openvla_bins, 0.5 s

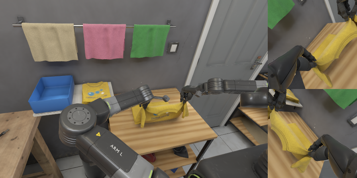R 311 72 871, -14 74 66, -57 -60 56, 0, tips 16 39 125, 23 52 126, 5 49 126, -13 47 122, -28 49 110. L 66 101 811, -4 74 67, -13 66 -74, 0, tips 16 -39 126, 22 -53 127, 4 -53 127, -13 -47 122, -28 -49 109. Base. Camera 731, 6 -81 -58

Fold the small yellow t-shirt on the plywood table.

134 170 122 115 131 118 0 128 128 128 128 128 128 128 128 128 128 128 128 128 128 128 134 170 121 112 128 131 0 128 128 128 128 128 128 128 128 128 128 128 128 128 128 128 128 128 128
